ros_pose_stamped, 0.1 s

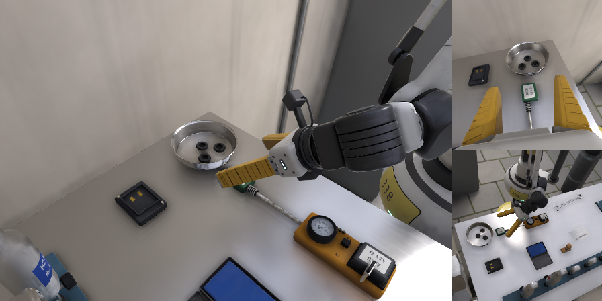R 530 21 72, 53 -53 -66, -71 -70 0, 111. Camera 591 448 492, -4 -73 -68, -100 4 2
pose: {position: {x: 0.5300, y: 0.0212, z: 0.0716}, orientation: {x: 0.842, y: -0.350, z: 0.378, w: 0.159}}
gripper: {position: 0.1110}

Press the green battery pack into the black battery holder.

pose: {position: {x: 0.5313, y: 0.0208, z: 0.0656}, orientation: {x: 0.842, y: -0.350, z: 0.378, w: 0.158}}
gripper: {position: 0.0709}
